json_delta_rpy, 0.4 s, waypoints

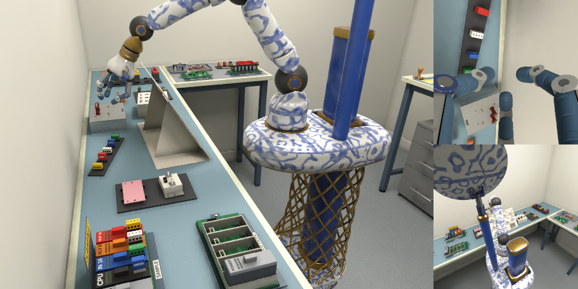R 669 -118 220, 51 -10 -85, 75 -43 50, 31, tips 0 -23 146, 20 12 146, -21 12 147. Base. Camera 635 1004 578, -26 -85 -45, -96 29 0

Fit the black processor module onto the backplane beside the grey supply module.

{"arm": {"position": {"x": 0.0, "y": -0.9, "z": -0.4}, "rotation": {"roll": 0.1, "pitch": 0.0, "yaw": 0.0}, "thumb": {"thumb_x": 0.0, "thumb_y": 0.0, "thumb_z": 0.7}, "index": {"index_x": -0.2, "index_y": -0.1, "index_z": 0.1}, "middle": {"middle_x": -0.7, "middle_y": 0.2, "middle_z": -0.2}}, "base": {"forward": 4.6, "left": -78.5, "turn_left": 0.0}}
